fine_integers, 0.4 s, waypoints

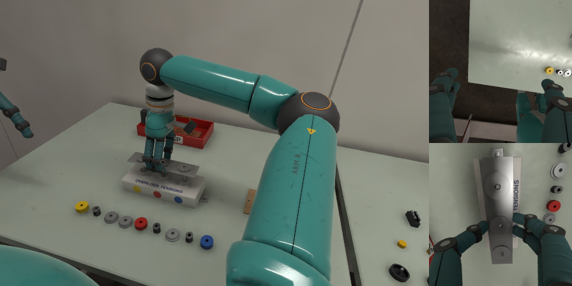R 507 -27 91, 0 1 -100, -99 11 1, 34, tips 0 -27 145, 12 25 146, -12 25 146. L 431 318 180, 0 0 -100, 0 -100 0, 126, tips 0 75 145, 12 -74 147, -12 -74 147. Base. Camera 27 -204 482, 83 9 -55, 15 -99 6
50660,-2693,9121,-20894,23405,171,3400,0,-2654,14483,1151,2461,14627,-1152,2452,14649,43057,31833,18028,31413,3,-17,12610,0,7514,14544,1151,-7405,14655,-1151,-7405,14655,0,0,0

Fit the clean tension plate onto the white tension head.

50663,-2684,8217,-20893,23406,163,1890,0,-344,13672,1151,608,14022,-1152,652,14047,43040,31833,18037,31414,3,-15,12610,0,7514,14544,1151,-7405,14655,-1152,-7405,14655,2,3,0
